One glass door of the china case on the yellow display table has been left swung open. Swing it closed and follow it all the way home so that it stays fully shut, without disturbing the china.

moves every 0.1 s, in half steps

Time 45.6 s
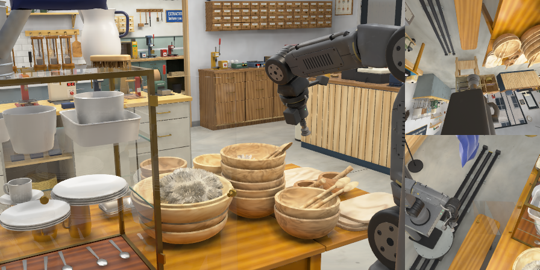C513 R564566536533590528434501575040e595511448

hold
R486508509497502505500
R465522524493506514500
R447536537491510521500
R435542541489514527500
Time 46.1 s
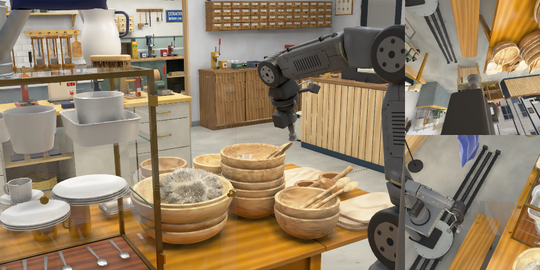C513 R556571541523595522438497579040e591512455

R434542540489514530500
R434542537487514532500
R436540533487514532500
R438536532487514532500
R440534525487514532500
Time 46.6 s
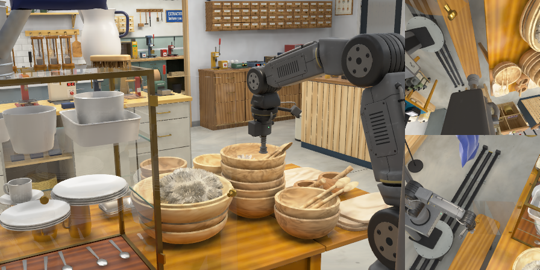C513 R538582551496600508452491587040e583516471

R443534519489514530500
R448532515489514530500
R449530511487514532500
R451526507487514532500
R453524503487514532500
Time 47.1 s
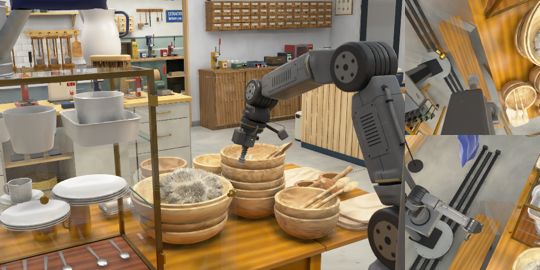C513 R523591554468595498467490594040e580520481

R456524498486514530500
R459522495486514530500
R461520488487514532500
R463516484487514532500
R467512483488514529500
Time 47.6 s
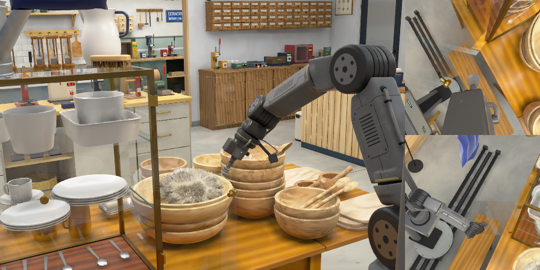C513 R512596551441581493482496598040e581521485

R473512481489512527500
R479510481491510523500
R483506483493508516500
R490504488496506511500
hold
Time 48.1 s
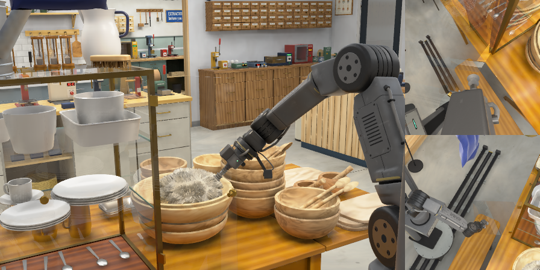C513 R507598547428569494491500600040e583521486

R500498500
hold
hold
R494500492
R485500482
R478500471
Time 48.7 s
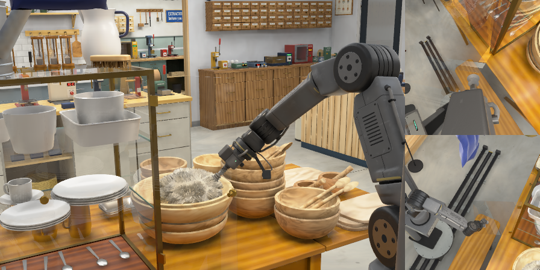C513 R506598545428569494491500600040e583521485

R476500468500502500500
R469500463501506502500
R461500457504508502500
R454500455505510503500
R450500456505510503500
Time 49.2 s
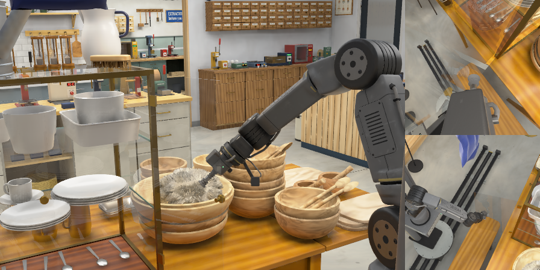C513 R496598535427568500497497600040e581518479

R444500458504510502500
R439500462504510502500
R436500468507510502500
R434500472507510502500
R431500477505510503500
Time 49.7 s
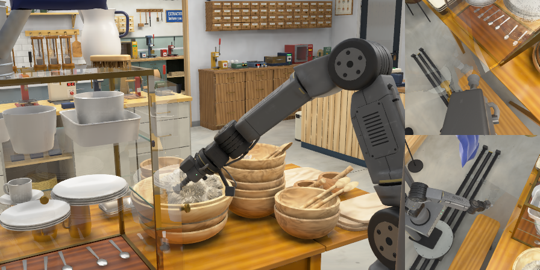C513 R479598525426567510506492599040e576519477

R431500483506510500500
R431500490506510500500
R428498492507510502500
R428500501507510502500
R429500505506510500500
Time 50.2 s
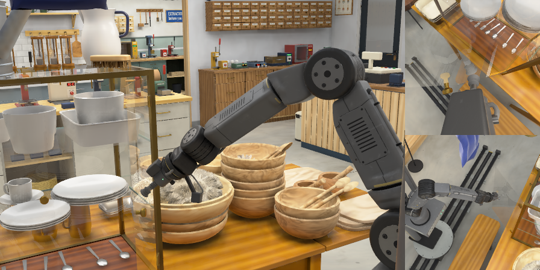C513 R459598522427565521516487598040e563523476

R431500511506510500500
R432500518507508502500
R434500524507508502500
R435500529506508500500
R439498527506508500500
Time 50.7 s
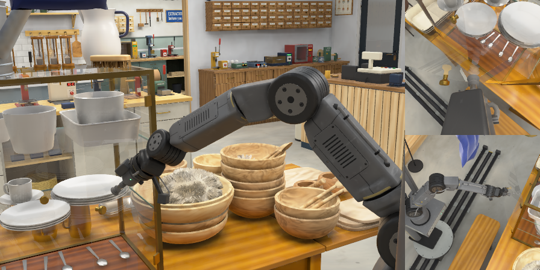C513 R440598528429563530524482595040e544533471

R446500532506506500500
R455500533506506500500
R460500534506506500500
R465500530506504500500
R470500530506502500500
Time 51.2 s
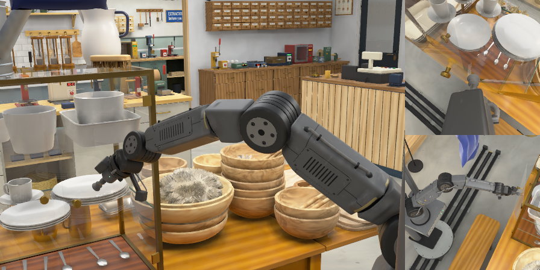C513 R428598536430562537529477593040e532545470

R475500529504502499500
R478500527503504500500
R481500524
R484500524503502500500
R485500523
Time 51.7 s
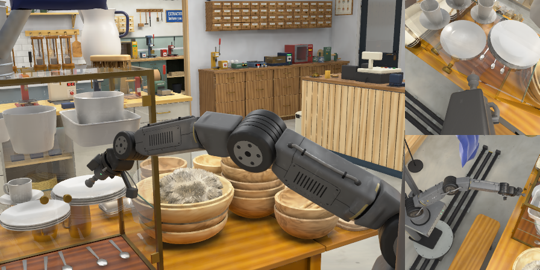C513 R422598544432561540531474592040e526555474

R487500519503500500500
R490500519
R490500516
R495500512
hold
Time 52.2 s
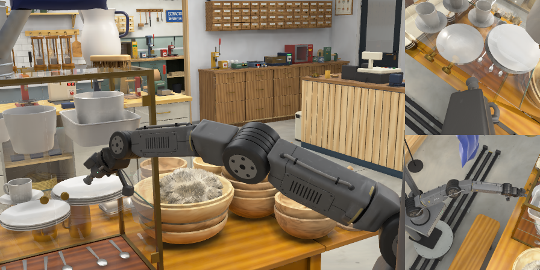C513 R419598548431560541530473591040e524562478

hold
R498502504
hold
R508500491
R521498469e511450460
R537496448e523426447
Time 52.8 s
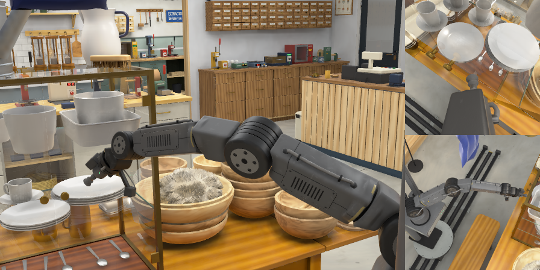C513 R421598545431560541531473591040e525556474

R552490435
R562486434
R565484437
R560486450
R549488462
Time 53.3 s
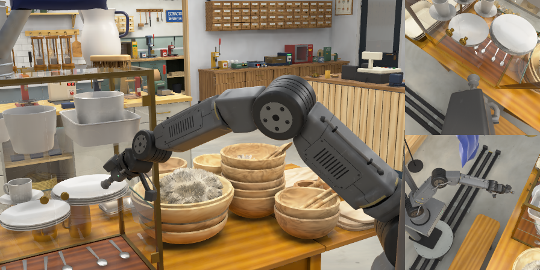C513 R437594528431560541531473591040e539534462

R532492476
R512496490
hold
hold
hold
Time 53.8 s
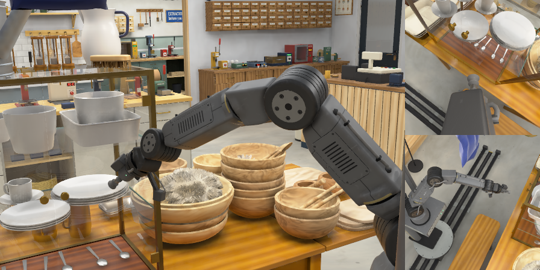C513 R441593525431560541531473591040e543531460

hold
hold
hold
hold
hold
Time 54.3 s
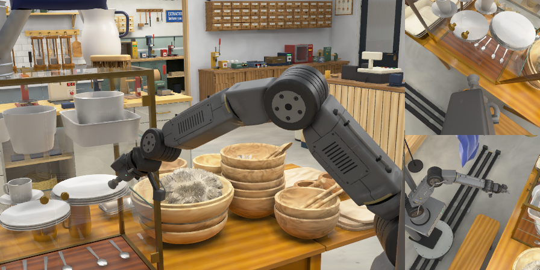C513 R441593525431560541531473591040e543531460

hold
hold
hold
hold
hold
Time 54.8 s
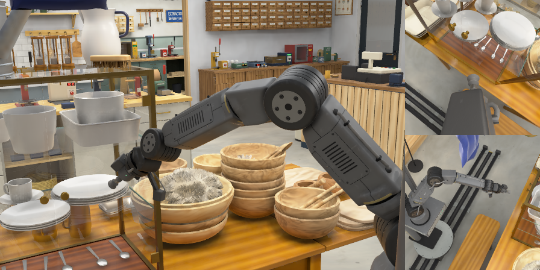C513 R441593525431560541531473591040e543531460

done
